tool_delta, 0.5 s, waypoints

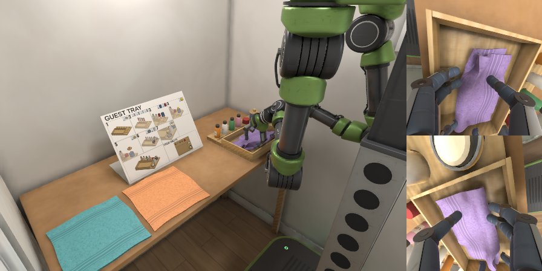R 342 624 1137, -18 97 18, 47 25 -85, 46, tips 0 -31 146, 12 34 147, -12 30 147. L 231 625 1032, -19 97 18, -72 -26 64, 46, tips 0 31 146, 12 -34 147, -12 -30 146. Base. Camera 677, -1 50 87, 100 2 0

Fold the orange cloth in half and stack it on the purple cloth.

R495480424500500500498t500500500i500496499m500500500 L499520424500500500498t500500500i500504500m500500500 B500500500
